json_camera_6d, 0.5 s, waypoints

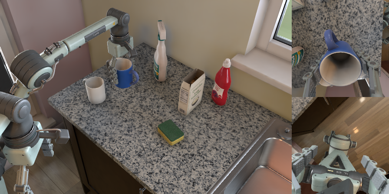R -254 194 718, 0 72 70, -7 70 -71, 116. L -88 -88 1149, 2 72 69, -67 52 -53, 74. Camera 1781, 0 -72 -70
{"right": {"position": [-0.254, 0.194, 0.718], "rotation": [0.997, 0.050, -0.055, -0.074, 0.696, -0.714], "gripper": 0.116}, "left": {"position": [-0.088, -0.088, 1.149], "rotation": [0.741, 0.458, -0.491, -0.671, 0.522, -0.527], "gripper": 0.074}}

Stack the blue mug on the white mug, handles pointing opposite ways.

{"right": {"position": [-0.254, 0.194, 0.717], "rotation": [0.997, 0.049, -0.055, -0.074, 0.697, -0.714], "gripper": 0.116}, "left": {"position": [-0.204, -0.125, 1.157], "rotation": [0.540, 0.575, -0.615, -0.841, 0.382, -0.382], "gripper": 0.065}}
